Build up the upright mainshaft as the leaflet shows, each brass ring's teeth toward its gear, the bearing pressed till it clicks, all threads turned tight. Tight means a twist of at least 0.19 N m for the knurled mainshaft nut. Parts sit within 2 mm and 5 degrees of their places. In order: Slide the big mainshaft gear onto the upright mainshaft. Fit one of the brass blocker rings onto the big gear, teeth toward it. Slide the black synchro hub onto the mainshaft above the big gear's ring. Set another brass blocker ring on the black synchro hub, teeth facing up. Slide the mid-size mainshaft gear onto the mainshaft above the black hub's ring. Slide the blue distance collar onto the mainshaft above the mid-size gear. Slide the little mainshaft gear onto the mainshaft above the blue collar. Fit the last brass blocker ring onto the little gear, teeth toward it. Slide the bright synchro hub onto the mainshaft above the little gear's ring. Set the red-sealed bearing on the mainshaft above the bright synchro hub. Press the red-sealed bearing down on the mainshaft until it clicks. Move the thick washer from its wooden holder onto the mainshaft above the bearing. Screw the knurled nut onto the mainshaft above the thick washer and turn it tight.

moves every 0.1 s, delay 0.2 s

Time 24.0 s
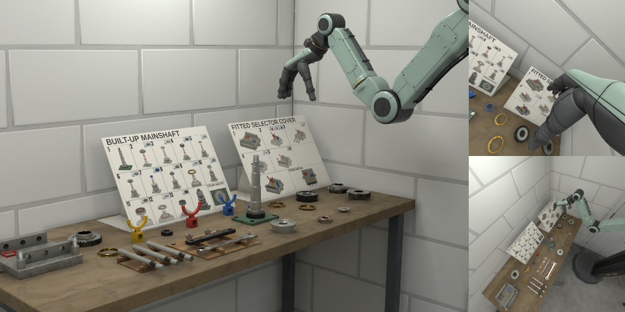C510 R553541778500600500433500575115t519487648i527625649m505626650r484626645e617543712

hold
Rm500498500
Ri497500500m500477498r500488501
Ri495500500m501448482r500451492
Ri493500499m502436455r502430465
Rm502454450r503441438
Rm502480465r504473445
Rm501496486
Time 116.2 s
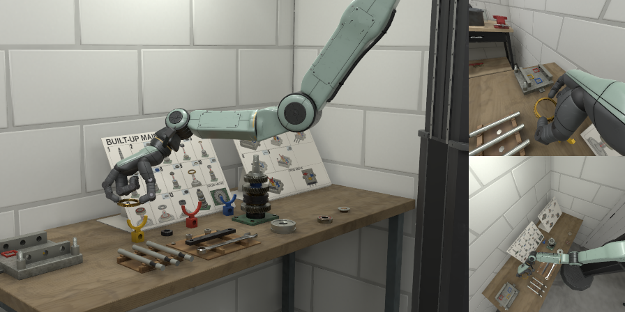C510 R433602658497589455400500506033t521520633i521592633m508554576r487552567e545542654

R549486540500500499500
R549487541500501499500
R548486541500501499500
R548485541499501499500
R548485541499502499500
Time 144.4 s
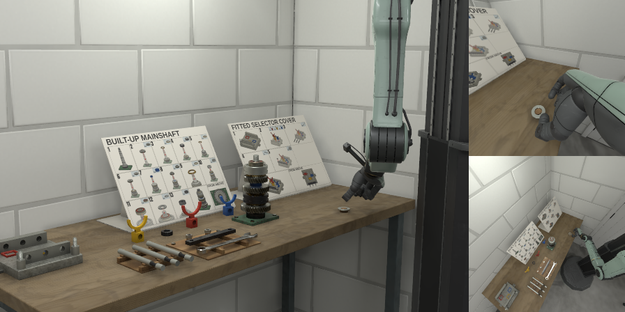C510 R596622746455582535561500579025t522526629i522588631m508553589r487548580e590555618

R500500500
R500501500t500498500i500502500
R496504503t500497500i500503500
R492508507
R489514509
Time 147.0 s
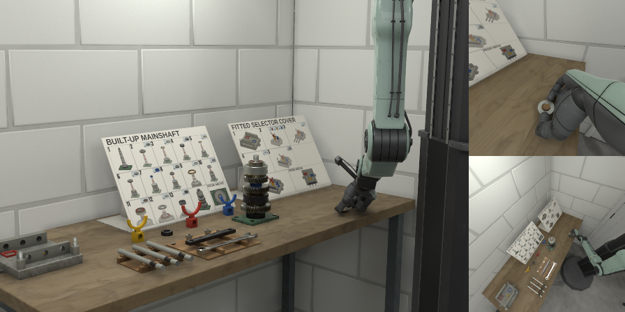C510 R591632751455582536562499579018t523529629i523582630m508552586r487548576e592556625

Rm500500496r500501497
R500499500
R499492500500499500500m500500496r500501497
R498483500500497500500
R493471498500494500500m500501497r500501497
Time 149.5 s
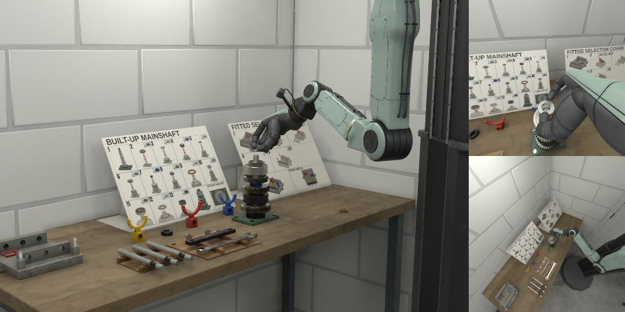C510 R517580727445582484471500596019t522529629i523582631m508554575r486551567e594557633

R500507500
R501514501
R501517500
R501516500
R500510500
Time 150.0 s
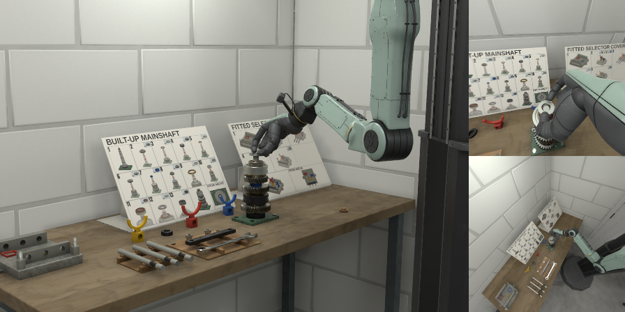C510 R518584728445582483471500596019t522529629i523582631m508554575r486551567e595557632

hold
hold
Rt500504499i501494498
Rt500501499i500498499
Rt500499500i500501500
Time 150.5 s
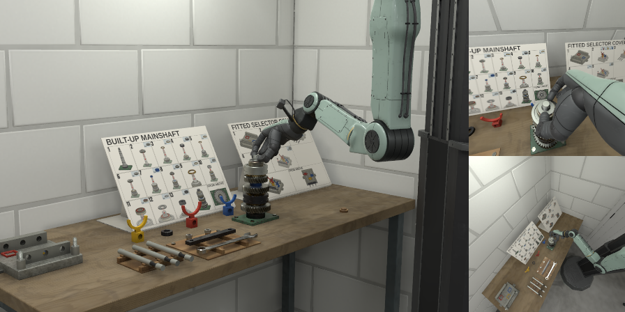C510 R518587728445582483471500596019t522529629i523581631m508554575r486551567e595557631

R501499500
R504492501t500498500i500502500
R509484503t500498500i500503500m500499502r500499502
R516478505t499495500i499506500m500499507r500498506
R521475506t499492504i499508502r500499506
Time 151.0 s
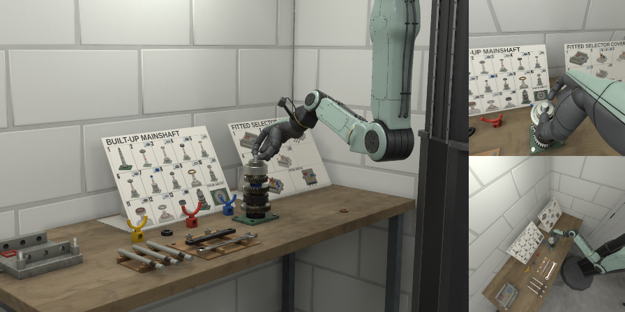C510 R520584728445582484471500596022t522527629i523584631m508554576r487551568e595557631

R520477506t498494504i498507503m500500507r500499507
R515483505t499497503m500500507r500499506
R507491503m500500506r500499505
R502497501m500500504
hold
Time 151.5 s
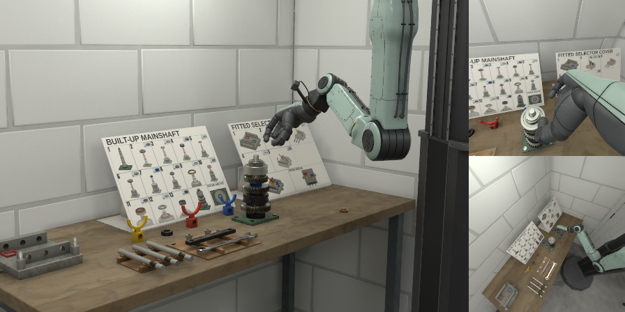C510 R528574731445582484471500596033t521520633i521592634m508553587r487549577e594557633

Rr500500501
hold
Rt501497503i500504505m499500505
Rt501488512i502515514m498506527
Rt503478515i505525515m498533552
Rt500474511i509522509m501563552
Rt500480503i506514501m502559531
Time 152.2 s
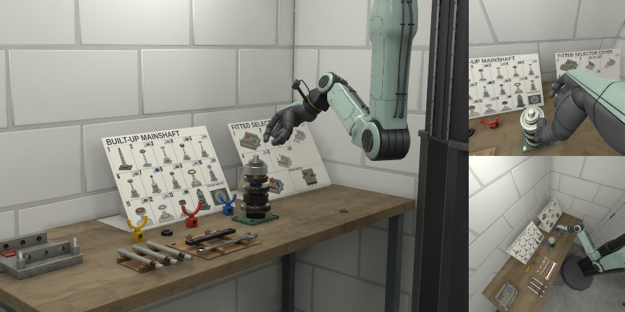C510 R528574731445582484471500596041t522516638i521599642m507552598r487548580e594557634

Rt497490500i505507499m501541508
Rt497495499m501518500
hold
hold
R498492499500498499500t500502501i500496501m500499500
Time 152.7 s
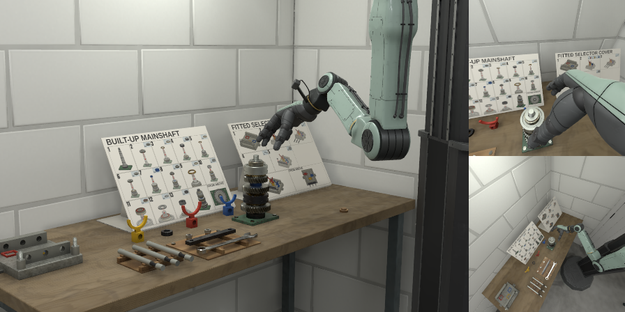C510 R528574731445582484471500596115t520488648i531625649m508623650r487549580e594557634

R495483498501496497500t500506501i500492501m500495500
R485479493502492495500t500509501i500490501m500491500
R473482487503488493500t500511501i500490500m500489500
R460494481504484491500t500509501i500490500m500489500
R450506476505483491500t500506501i500490500m500489500
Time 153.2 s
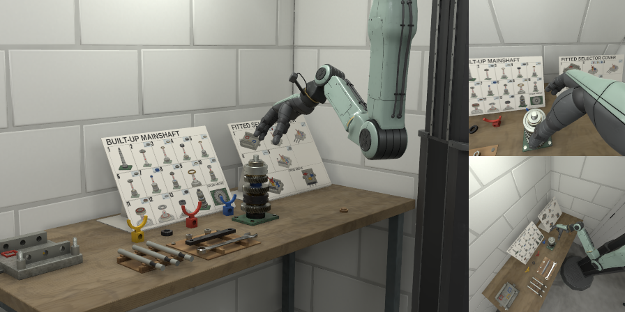C510 R525568729450585481465500594108t519492648i531617650m508620650r487549580e592557638

R447517473505483491500t500504499i500490500m500490500
R448524473505484492500t500503498i500490500m500489500
R449527473506484493500t500506499i500490500m500489500
R451530473507485494500t500508500i500490500m500489500
R452532474507486495500t500510500i500495500m500494500
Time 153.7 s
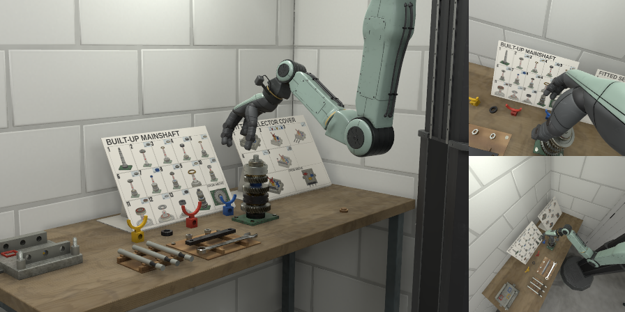C510 R497574715475594478435501576077t519504649i531599650m508601650r487549580e583556646

R453534475507486495500t500510500i500495500m500495500
R454536476507486495500t500509500i500496500m500495500
R455539476507486496500t500509500m500496500
R457541476508486497500t500502499i500497499m500497499r500500499
R461542478508486497500i500500499m500499500r500499500
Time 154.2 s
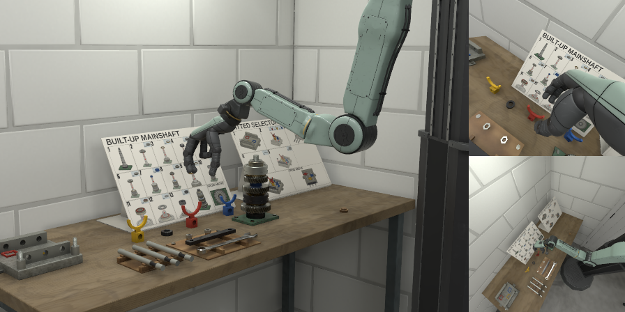C510 R474591702491598485418501558054t519517649i531590650m508591650r487549580e575554648

R469540482507487498500t500502500r500500501
R478537487506490499500t500502500i500500501r500500501
R487530493505493499500t500506500i500497500m500498499r500501498
R494522497503495500500t500502500i500500501m500501500r500500499
R499512499i500501500m500501500
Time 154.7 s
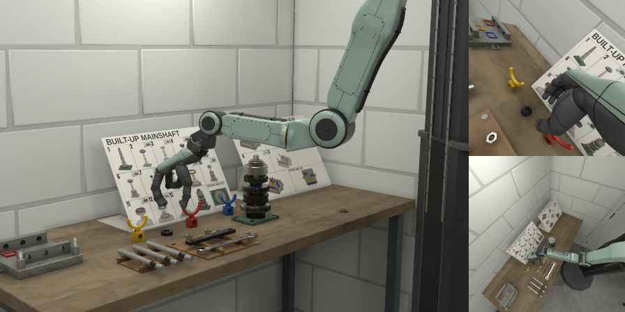C510 R455613692500600497407501536048t519522649i531589650m508588650r487548580e562551650

R501503500501499501500r500500501
hold
hold
R499506497
R498513493
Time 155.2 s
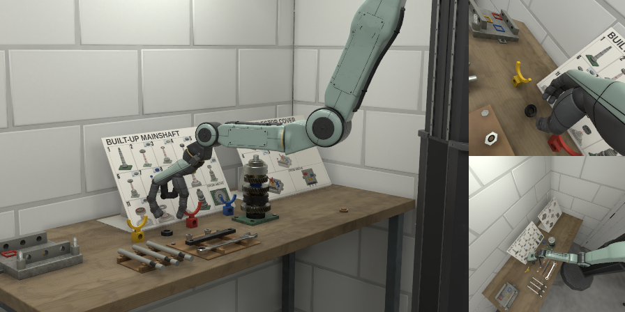C510 R454619691500600501405500531046t520524649i531589650m508589650r487549579e561550650

R497518491
R497519491
R499518494
R500514497
R500508498
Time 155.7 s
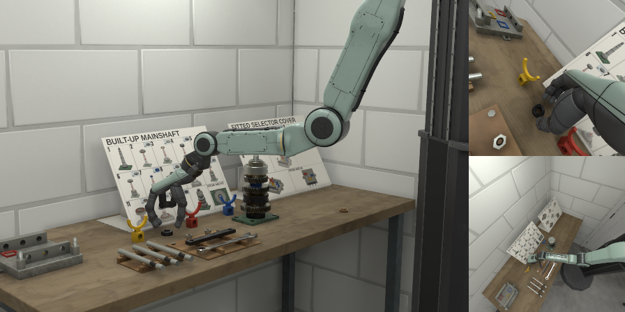C510 R452626688500600500405500531046t520524649i531589650m508589650r487549580e560550650

hold
hold
hold
hold
Rt500503500i500496500m500497500
Rt500505500i500495500m500495500
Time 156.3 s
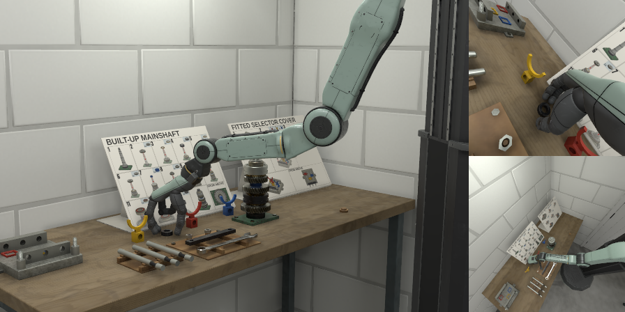C510 R452630687500600500405500531046t519524649i531589650m508589650r487549580e559550650

Ri500494500m500495500
Rt500504500i500494500m500495500
Rt500504500i500494500m500495500
Rt500504500i500494500m500495500
Rt500504500i500494500m500495500
Rt500505500i500494500m500495500
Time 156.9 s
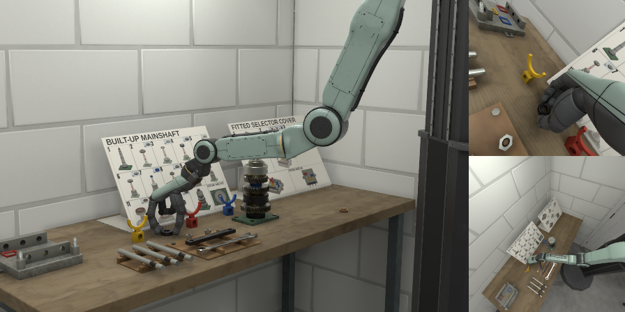C510 R452630687500600500405500531032t520529649i531580650m508581650r487549580e559550650

Rt500503499i500498499m500499499
Rt500508498i499497498m500498498r500500498
Rt501514497i499495498m500495498r500500496
Rt501515496i499493498m500494498
R500496501r500500496
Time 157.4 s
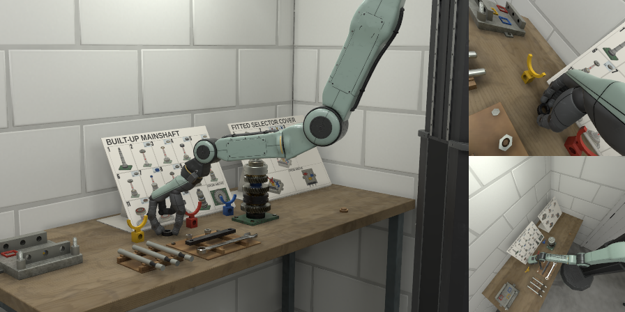C510 R452630687500600500405500531028t519530649i531577650m508578650r487549579e559550650

R501488500t501514497i499492498m499493498r500500497
R505477500r500500497
R512466500r500501497
R520460501
R528459503r500501497
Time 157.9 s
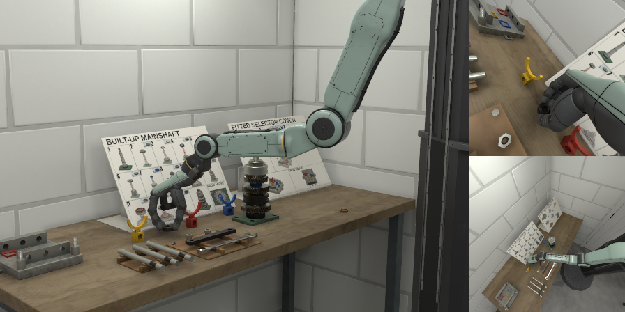C510 R453624687500600500405500531026t519532648i531576650m508578650r487549573e561551649

R534459505
R540459510r500501497
R545460516
R547462522
R547464527
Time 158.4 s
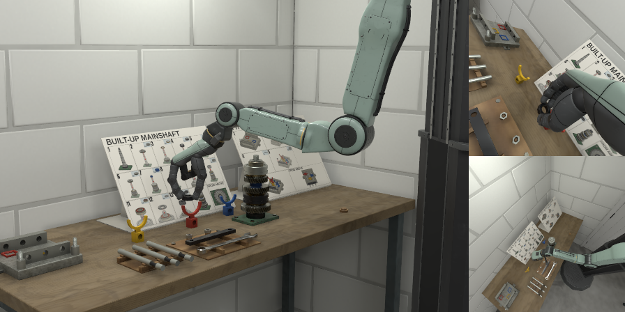C510 R472599690499600501405499531026t519532649i531576650m508577650r486551569e579555643

R546468532
R544471537
R542474542
R540478545
R538483543
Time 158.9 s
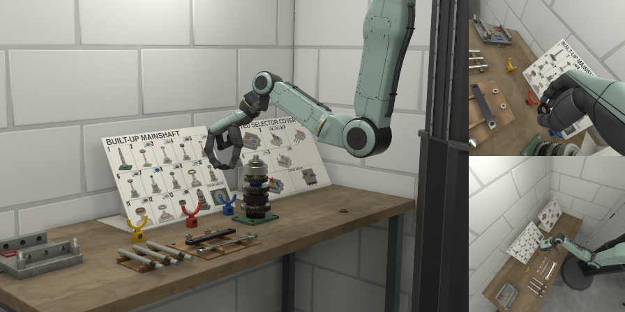C510 R495583704499600501405499531026t519532649i531576650m508577650r486551568e584556644

R534489538
R526495528
R518499518
R510500509
Rt501510498i499495499m500496498r500501499
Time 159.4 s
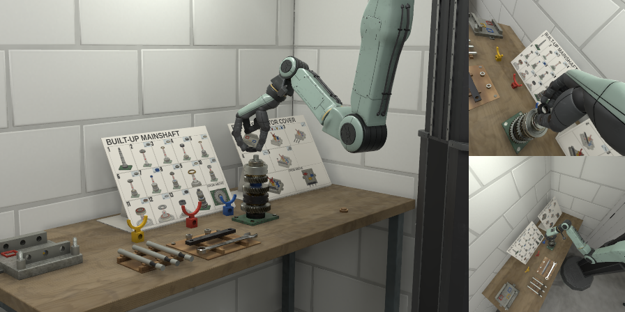C510 R516575726499600500405500531026t519532649i531576650m508577650r486551568e583554654

hold
hold
R500504499
R500508499
R500509500
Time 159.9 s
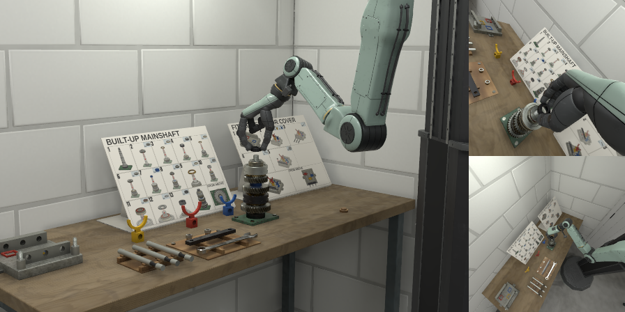C510 R517575727500600500405500531026t519532649i531576650m508578650r486552567e583554654

R500508500
R500508500
R500507500500502500500
R500504500500511500500
R500501500500520500500
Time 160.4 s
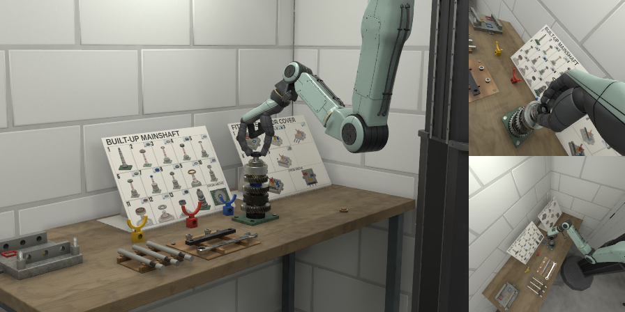C510 R517579727500600500405500531026t520532649i531576650m508578649r486552567e584555652

R500501500500527500500t501512497i499494498
R500501500501531500500t501513497m500494498
R500500500501533500500t502515496i499493498
R500500500500533500500
R500501500500532500500t502514497m500493498
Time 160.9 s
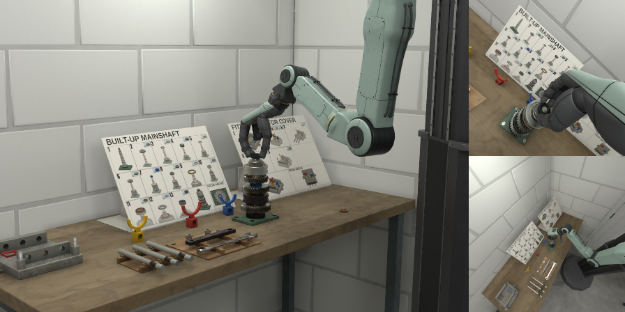C510 R517580727500600500429500570026t519532649i531576650m508578649r486552567e587556643

R500501500500533500500i498493498
R500500500500533500500
R500500500500533499500
R500501500500530499500
R500500499500524500500
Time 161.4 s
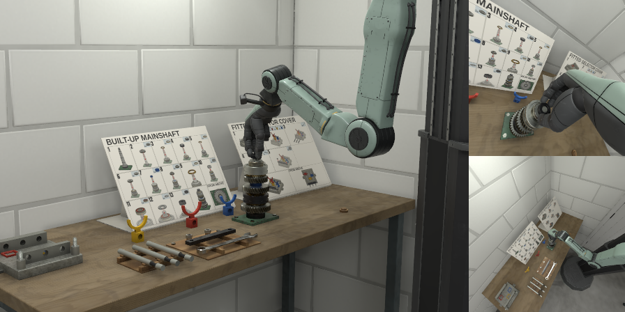C510 R517580727500600500484500599026t519532648i531576650m508578650r486552567e583556644

R500500499500514500500
hold
hold
Rt502510497i499494498m500495498
Rt501503499i500498499m500498499
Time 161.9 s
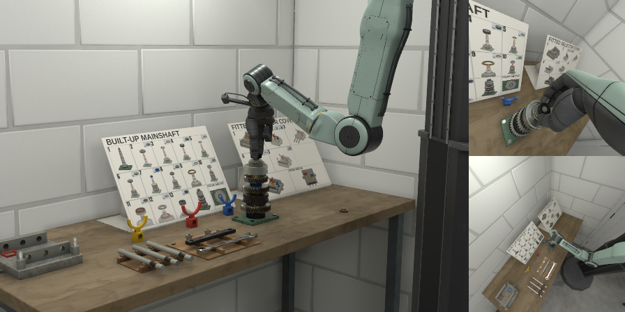C510 R517580727500600500514500599026t519532648i531577650m508578650r486552567e579555646

Rt500499500i500501500m500501500
R499501501500499500500
R496501510500495500500t500499500m500501500
R493502520500491500500t500499500i500501500m500501500
R492502520500489500500t501501500i500503500m500503500
R493501517500489500500t502504499i500508500m500506500r500499504
R496501515501489500500t500509499m500506500r500497507
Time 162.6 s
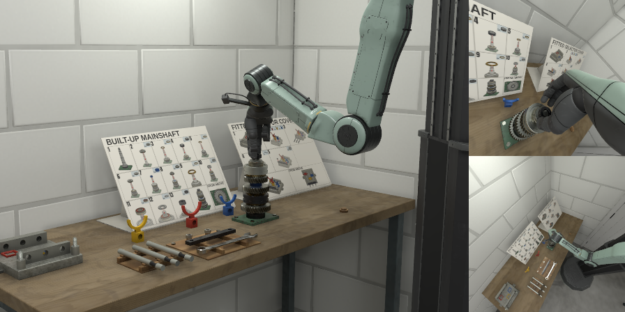C510 R516581731500600500507500600039t518521649i531578650m508580650r486552567e578555648

R501501513501488500500t497512498i500505500r500497509
R506501511501488501500t494513498r500498508
R509501508501488501500t491512498
R512501503500488500500t487507499r500500503
R513500498500488499500t485500500
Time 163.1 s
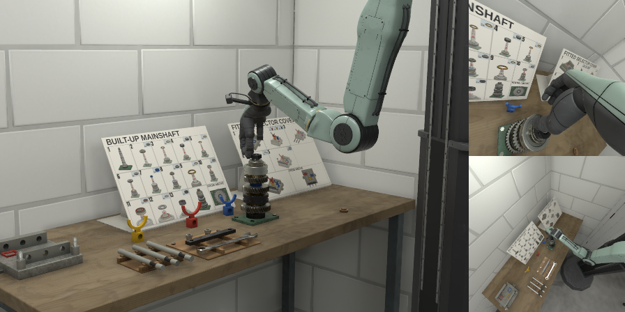C510 R513581737500600500484500599040t530528648i531586650m508587650r487548577e579554650

R511500494500488500500t486493501
R507502490500487500500t491488502
R502502487500488500500t495485502
R498502486500488500500t500483502
R494502486500488500500t505484502
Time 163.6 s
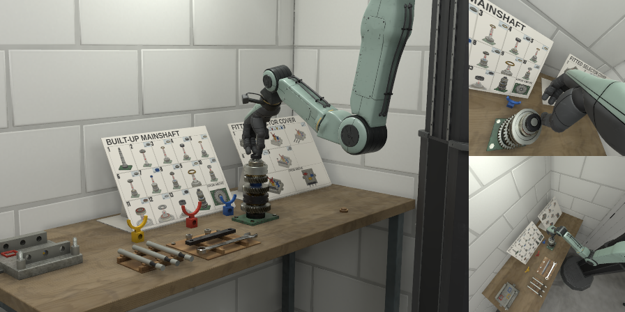C510 R518581736500600500462500593031t511536646i531586650m508587650r487548579e583555647

R490501487500489500500t509488502
R487500491500489500500t513494502
R486500495500489501500t513500502
R486500500500489501500t511505501
R487499504500489501500t507509500
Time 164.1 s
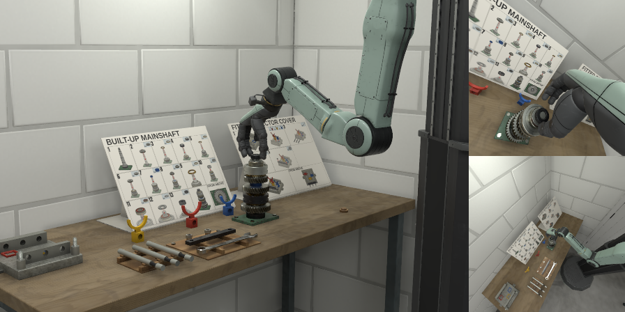C510 R515581730501600500445501583053t512514648i531586650m508587650r487548579e585556646

R490499506500488500500t503512500
R493499508500488500500t500514499
R496499510500489501500t496515499
R500500511500489501500t493513499
R505500510501488500500t490509499
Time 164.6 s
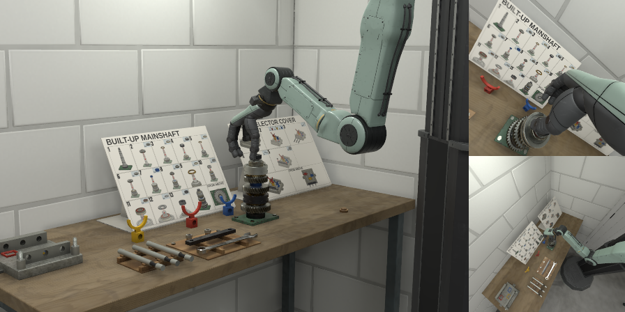C510 R508581731501600500428501569050t529517650i531586650m508587650r487548579e582555650

R509500508501488500500
R512500503500488500500t485497500
R513501497500487500500t486491501
R511501492500487500500t488484502
R509502488500488500500t494480503
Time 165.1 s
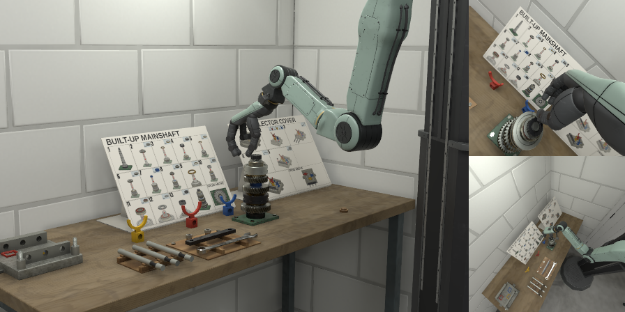C510 R510581735500600500415500553026t524541646i531586650m508587650r487548579e581554655

R505502485499489500500t500479503
R502502484499489500500t506482502
R497502484499488500500t511489502
R492501485500488500500t513496501
R489500490500489500500t511503501
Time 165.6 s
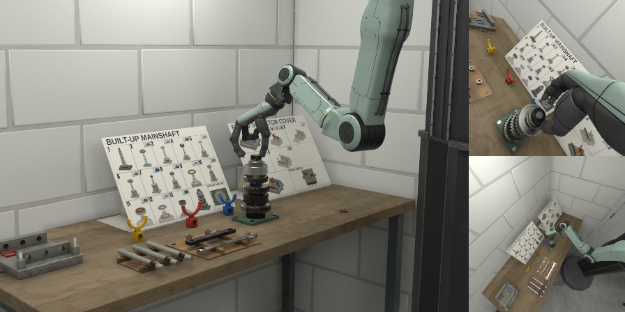C510 R514581730500600500406500533048t507519648i531586650m508587650r487548579e583554654

R488500494499489500500t509508500
R488500498500489500500t505512500
R489499502500489501500t501516500
R491499505500489501500t497519499
R493499509500488500500t493518499
